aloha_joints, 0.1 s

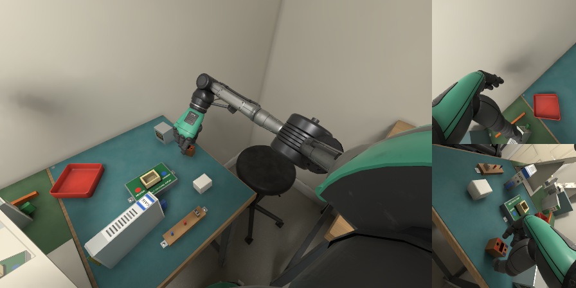R joints 55 31 -41 56 88 -95 -113, 535 -216 38, 16 11 -98, -53 85 0, 30, tips 15 16 124, 15 77 125, 6 44 74, -10 40 66, -22 39 59. L joints 76 36 -43 98 50 -101 40, 560 172 334, 0 0 -100, -100 0 0, 96, tips 15 12 123, 21 -106 124, 4 -106 125, -13 -107 122, -28 -104 102. Torso joints 318. Base. Camera 95 -43 526, 59 -38 -71, -52 -85 3
[1.324, 0.631, -0.754, 1.707, 0.866, -1.758, 0.693, 1.00, 0.015, 0.012, 0.123, 0.021, -0.106, 0.124, 0.004, -0.106, 0.125, -0.013, -0.107, 0.122, -0.028, -0.104, 0.102, 0.957, 0.539, -0.718, 0.977, 1.528, -1.664, -1.978, 0.31, 0.015, 0.016, 0.124, 0.015, 0.077, 0.125, 0.006, 0.044, 0.074, -0.010, 0.040, 0.066, -0.022, 0.039, 0.059, 0.318, 0.000, 0.000, 0.000]

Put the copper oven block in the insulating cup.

[1.324, 0.632, -0.754, 1.708, 0.866, -1.758, 0.693, 1.00, 0.015, 0.012, 0.123, 0.021, -0.106, 0.124, 0.004, -0.106, 0.125, -0.013, -0.107, 0.122, -0.028, -0.104, 0.102, 0.953, 0.540, -0.719, 0.982, 1.523, -1.656, -1.981, 0.28, 0.015, 0.017, 0.124, 0.015, 0.076, 0.125, 0.006, 0.043, 0.074, -0.010, 0.039, 0.066, -0.021, 0.039, 0.059, 0.318, 0.000, 0.000, 0.000]
